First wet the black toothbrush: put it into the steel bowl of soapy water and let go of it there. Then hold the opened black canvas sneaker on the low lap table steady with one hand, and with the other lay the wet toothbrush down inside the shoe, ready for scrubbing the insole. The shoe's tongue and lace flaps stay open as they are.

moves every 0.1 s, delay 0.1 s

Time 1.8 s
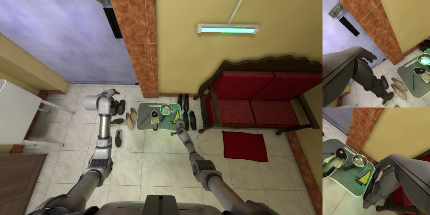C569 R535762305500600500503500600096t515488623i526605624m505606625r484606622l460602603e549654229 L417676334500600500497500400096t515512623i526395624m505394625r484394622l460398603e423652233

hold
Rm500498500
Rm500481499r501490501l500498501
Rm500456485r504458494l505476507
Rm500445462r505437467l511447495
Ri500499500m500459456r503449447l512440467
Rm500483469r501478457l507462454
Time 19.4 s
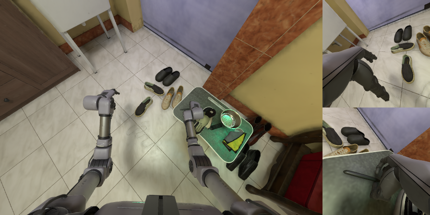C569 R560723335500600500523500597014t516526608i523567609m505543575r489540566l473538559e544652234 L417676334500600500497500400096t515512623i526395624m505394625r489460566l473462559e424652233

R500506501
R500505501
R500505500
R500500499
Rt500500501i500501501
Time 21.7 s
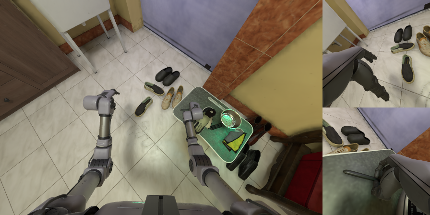C569 R560725335500600500523500597001t516533608i522555609m505543572r489540564l473538557e545652235 L417676334500600500497500400096t515512623i526395624m505394625r489460566l473462559e424652233

R500493500i499495498m500500497r500500497l500500498
R500487500m500500497r500500497l500500498
R500480500t501505498m500500497r500500497l500500498
R500474500
R500474500m500500497r500501497l500501498
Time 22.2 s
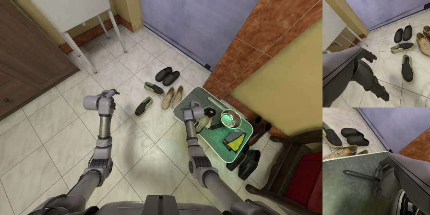C569 R560717335500600501523499597001t515533608i522555610m505543567r489540559l473538554e544652233 L417676334501600500497500400096t515512623i526395624m505394625r489460566l473462559e424652233

R500480500
R500488500m500500497r500501498l500501498
R500495500
Rm500501498r500501499l500501499
hold
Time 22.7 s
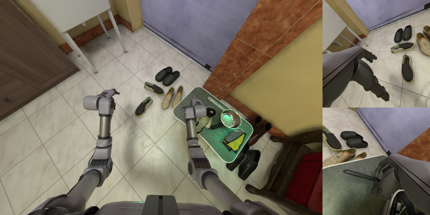C569 R560711335500600501523499597001t515533608i522555610m505544563r488542556l472539552e543653232 L417676334500600500497500400096t515512623i526395624m505394625r489460566l473462559e424652233

hold
R503492502499499502500
R508481504499499505500
R514464508498497510500
R518453509497496514500
R520445511497495516500
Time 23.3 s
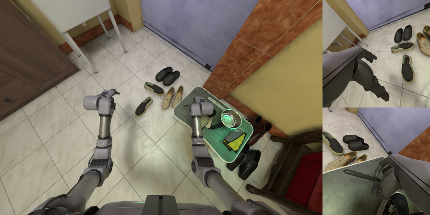C569 R563702337490600498520504598001t515533608i522555610m505544563r488542556l472540551e548652233 L417676334500600500497500400096t515512623i526395624m505394625r489460566l473462559e424652233

R520446511497495516500
R515458509497496513500
R510471505497498509500
R504486502
hold
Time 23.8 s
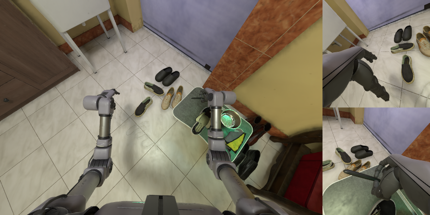C569 R570680340470595493512512599001t515533608i522555610m505544563r488542556l472540551e565648241 L417676334501600500497500400096t515512623i526395624m505394625r489460566l473462559e423652233

hold
hold
hold
B496495500
B490485501
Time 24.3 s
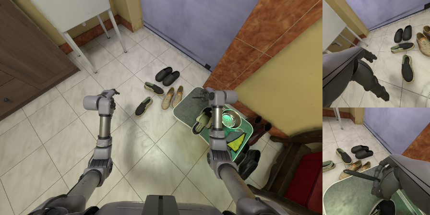C569 R570680340470595492512512599001t515533608i522555610m505544563r488542556l472540551e567648242 L417676334500600500497500400096t515512623i526395624m505394625r489460566l473462559e423652233

B482474503
B476464504
R507500495 B470456504
B466449504
B462445505
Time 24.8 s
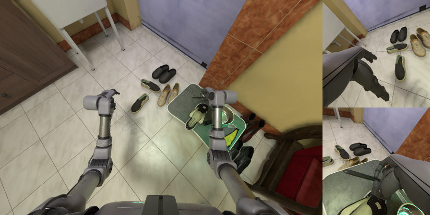C569 R570680340470595492512512599001t515533608i522555610m505544563r488542556l472540551e564648244 L417676334501600500497500400096t515512623i526395624m505394625r489460566l473462559e421652235

B462443505
B462444505
B464447505
B468453504
B473460503
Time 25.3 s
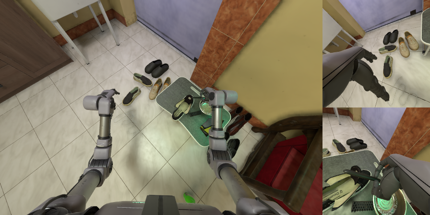C569 R570680340470595492512512599001t515533608i522555610m505544563r488542556l472540551e566648242 L417676333501600500497500400096t515512623i526395624m505394625r489460566l473462559e423652233

B480470503
B487481502
B494491501
hold
hold
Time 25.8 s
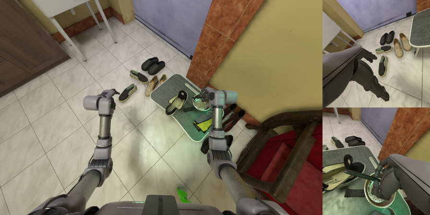C569 R570680340470595492512512599001t515533608i522555610m505544563r488542556l472540551e566648242 L417676333501600500497500400096t515512623i526395624m505394625r489460566l473462559e423652233

hold
hold
hold
hold
hold
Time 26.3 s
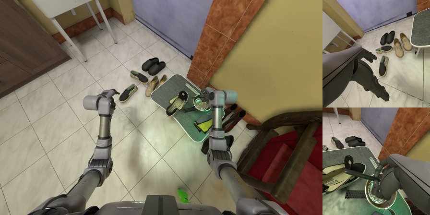C569 R570680340470595492512512599001t515533608i522555610m505544563r488542556l472540551e566648242 L417676334501600500497500400096t515512623i526395624m505394625r489460566l473462559e423652233

hold
hold
hold
R502506500500499502500i500494496r500501499l500501499
R504514502500497504500
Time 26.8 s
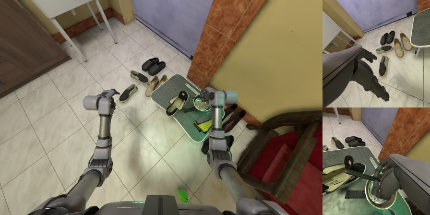C569 R570681340469595492512512599001t515533608i522555610m505544563r488542556l472540551e567648242 L417676334500600500497500400096t515512623i526395624m505394625r489460566l473462559e424652233

R507524503501495507500
R509529505501495509500
R509527504501495508500
R506520503501496506500
R503510501
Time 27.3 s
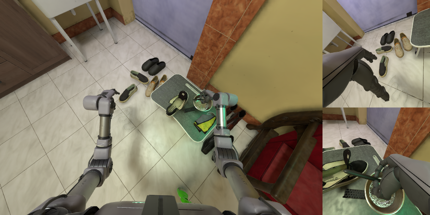C569 R573692342459590490502512599001t515533608i522555610m505544563r488543555l472541551e573646244 L417676334501600500497500400096t515512623i526395624m505394625r489460566l473462559e423652233

R500503500500500501500
hold
hold
R500506500
R501514500
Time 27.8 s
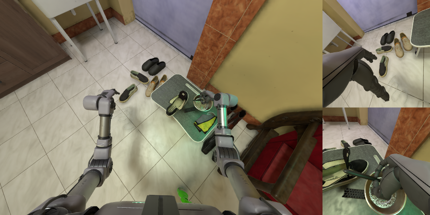C569 R573694342457590490501512599001t515533608i522555610m505544563r488543555l472541551e574645244 L417676334500600500497500400096t515512623i526395624m505394625r489460566l473462559e424652233

R502525500
R502532500
R503534500
R504530501
R505523501
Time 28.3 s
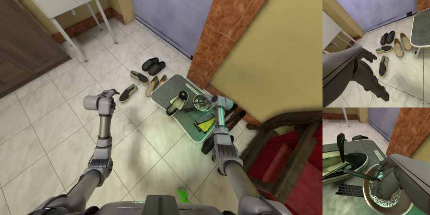C569 R575709342457590490501512599001t515533608i522555610m505544563r488543555l472541551e573643248 L417676334500600500497500400096t515512623i526395624m505394625r489460566l473462559e424652233

R504516501
R503510501
R501506500500500500500
hold
hold
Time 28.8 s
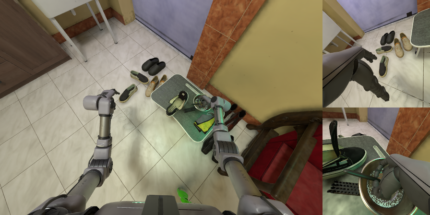C569 R576714343457590490501512599001t515533608i522554609m505544563r488543555l472541551e573642251 L417676334500600500497500400096t515512623i526395624m505394625r489460566l473462559e424652233

hold
Rt501502500i500497499
Rt500499500i500499500
Ri500501500
hold
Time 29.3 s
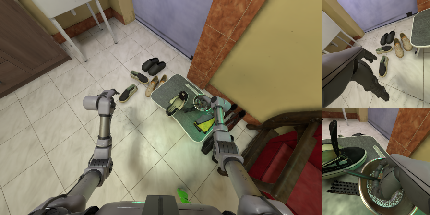C569 R576714342457590490501512599003t515532608i522555609m505544563r488543555l472541551e573642251 L417676334500600500497500400096t515512623i526395624m505394625r489460566l473462559e423652233

Rt500499500i500502500
hold
Rt500495500i501506500m500500501r500500501
Rt500495500i501508500m500499505r500498505l500499504
Rt500497500m500498507r500499505
Rm500499507r500499505l500499504
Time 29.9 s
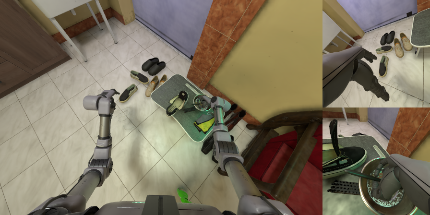C569 R576714342457590490501512599011t515527608i522562609m505544566r488542558l472540553e573642251 L417676334500600500497500400096t515512623i526395624m505394625r489460566l473462559e424652233

R501499501t500501500m500500506r500499505l500499504
R501496500m500501504r500499505l500499504
R502490500r500499504l500499504
R503484500l500499502
R503479500
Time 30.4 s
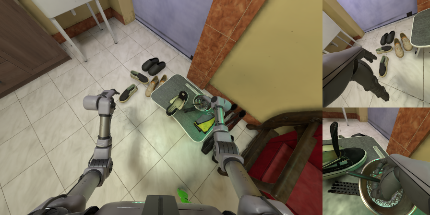C569 R576712342457590490501512599011t515528608i522564609m505543574r489540565l473538558e573642250 L417676334500600500497500400096t515512623i526395624m505394625r489460566l473462559e424652233

R500474499
R498475499
R497481499
R498488500
hold
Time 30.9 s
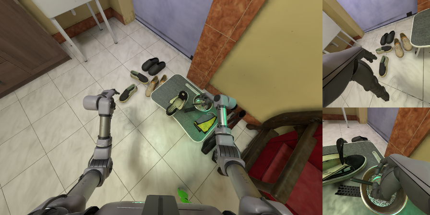C569 R576701342457590490501512599011t515528608i522564609m505544574r489540566l473538559e575644246 L417676334501600500497500400096t515512623i526395624m505394625r489460566l473462559e423652233

hold
R500500500
hold
Rt500500501i500501502m500500501
Rt500493509i501510511m500501512
Rt499479515i502525516m500510532
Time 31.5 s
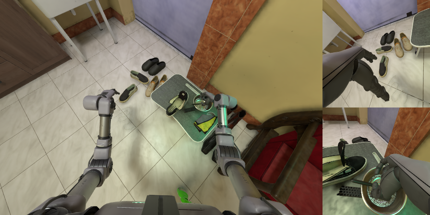C569 R576700342457590490501512599014t515527611i523567614m505543577r489540566l473538559e575644246 L417676334500600500497500400096t515512623i526395624m505394625r489460566l473462559e424652233

Rt500466514i503534512m500539547
Rt500470506i503528503m500559537
Rt501480499i501513499m500544517
Ri501505499m500526502
Rm500511499
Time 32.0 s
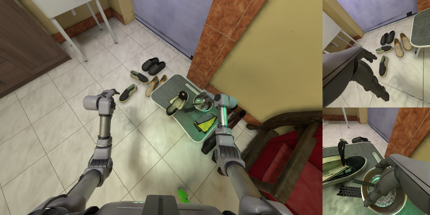C569 R576700342457590490501512599095t515490623i526602625m505598626r489540566l473538559e575644246 L417676334500600500497500400096t515512623i526395624m505394625r489460566l473462559e424652233

hold
Rt500505501i500498500m500497500 L502500500500501500500t500498501i500502501m500502500
R500500500501499499500t500509501i500495500m500491500 L509502499502504500500t500495501i499505501m500506500
R499499500501498499500t500512501i499492500m500488500 L519504498504509500500t500492501i499508501m500509500
R499499499502497498500t500511500i499492499m500489500 L534507495507515499500t500490501i499509500m500510500
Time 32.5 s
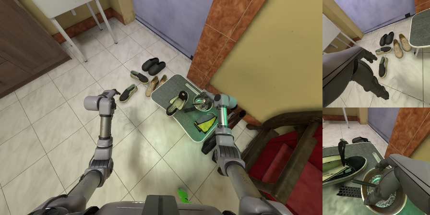C569 R576700342458590490500511599085t515497624i525597626m505597625r489540566l473538559e575644245 L421676333500600503491503400092t515507624i525400626m505400625r489460566l473462559e426653231

R499498499502496497500t500511500i499491499m500489500 L546509494510521498500t500490500i499510500m500510500
R499498499503495496500t500511500i499491500m500489500 L554511494511525496500t500489500i499510500m500511500
R498497500503495496500t499511500i499490500m500489500 L554511494511526495500t500489500i499510500m500511500
R496497500503494495500t500511500i499490500m500489500 L556512495511527494500t500489500i499510500m500511500
R496497500503494495500t500511500i499489500m500489500 L555512495511527493500t500489500i499511500m500511500
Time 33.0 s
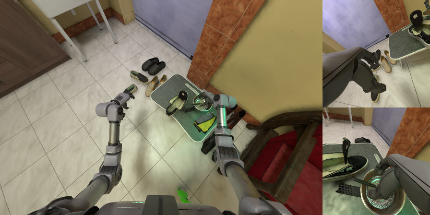C569 R575698342465593491492507599052t515514624i524582625m505580625r489540566l473538559e574645245 L447682331511598519453522415059t515490625i524416626m505417625r489460566l473462559e437655224

R497497500503495496500t500510500i499489500m500489500 L555512495510527492500t500489500i499511500m500511500
R498497500503495496500t500507500i499493500m500495500 L556512494509528491500t500490500i500505500m500505500
R499497500503495496500t500502500i500495500m500497500 L556512495508528491500t500498500i500505500m500505500
R499497501503494496500t500498500i500499500 L555512496508527490500t500497500m500503500
R498497501503495496500t500503499i500498499m500496499r500500499 L555511497507527488500i500503499
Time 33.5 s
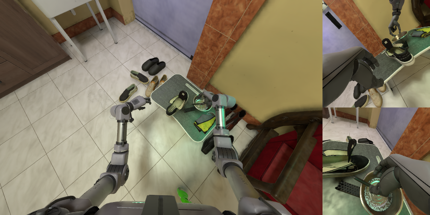C569 R574697342472596493484503599032t515523624i523571625m505570625r489540566l473538559e573646244 L473687329532592523426540446038t515480625i523427626m505427625r489460566l473462559e444655226

R498498500503495496500t500501500i500498500m500499500r500500501 L555512497505527488500t500492499i500505499m500504499r500500498l500500498
R498500499502496497500i500499500r500500501 L554512497504527488500t499500500i500501500m500501500r500499500l500500501
R499502500501497498500t500504500i500498500m500498500r500500499l500500499 L550514498503524489500t500501500r500500501l500500501
R500505500t500500501i500501500m500501500r500500499l500500501 L541516498502520491500r500500501l500500501
R500506501t500500501i500500501m500501500r500500499l500500501 L530517499501514494500i500499500m500499500
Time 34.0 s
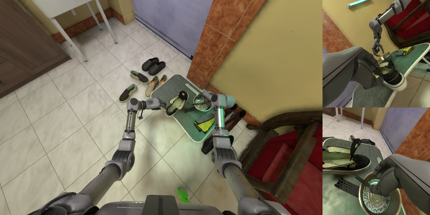C569 R574698342478597495477500597027t515526624i522569625m505567625r489540565l473538559e572646243 L503694326559580510421559487033t515477624i523430625m505430625r489460566l473462560e451649245

R499505500t500499500r500500501 L515515499500507497500
R499504499i500499500 L506511499
R499503498500500500500 L501507499
R500501499
hold
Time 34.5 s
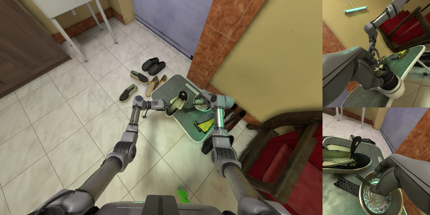C569 R574699342478597495477500597029t515525624i522569625m505569625r489540566l473538560e571646244 L507699326561579506422562492033t515478624i523429625m505429625r489460566l473462560e453646251

L500499501
hold
hold
R500503499
R500506499500498500500
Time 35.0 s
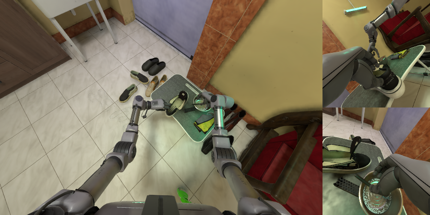C569 R574699342478597495477500597029t515525624i522569625m505569625r489540566l473538560e571646244 L507699326561579506422561492033t515478624i523429625m505429625r489460566l473462560e453646251

R501512500500497500500 L500501500
R501516501501497500500
R501518500500497500500 L500501501
R500515500
R500512500
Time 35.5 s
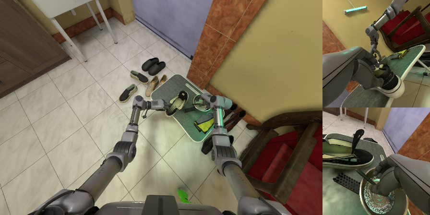C569 R574707342478597494472500596029t515525624i522569625m505569625r489540566l473538560e571645246 L507699326561579506421561492033t515478624i523429625m505429625r489460566l473462560e453645251

R500509500
hold
R500501500
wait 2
Rt500502500i500498500m500498500
Rt500505500i500495500m500495500
hold
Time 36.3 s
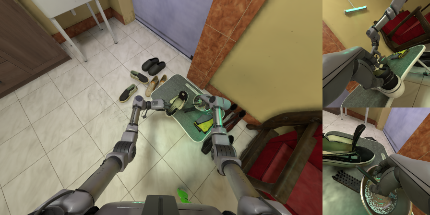C569 R574709342478597494472500596027t515526624i522568625m505568625r489540566l473538560e571645247 L507699326561579506421561492033t515478624i523429625m505429625r489460566l473462560e453645251

Rt500504500i500495500m500495500
Rt500504500i500495500m500495500
Rt500504500i500495500m500495500
Rt500504500i499495500m500495500
Rt500504500i499495500m500495500
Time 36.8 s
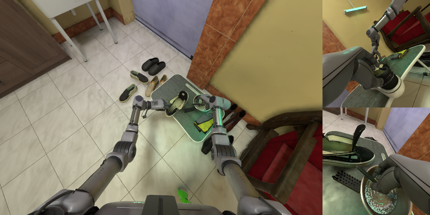C569 R574709342478597494472500596012t515533624i522560625m505560625r489540566l473538560e571645247 L507699326561579506421561492033t515478624i523429625m505429625r489460566l473462560e453645251

Rt500504500i499494500m500495500
Rt500501499i500498499m500499499
Rt500506498i500497498m500498498r500500499l500500499
Rt501511497i500496498m500497498r500500497l500500497
Rt501513496i500495498m500496498
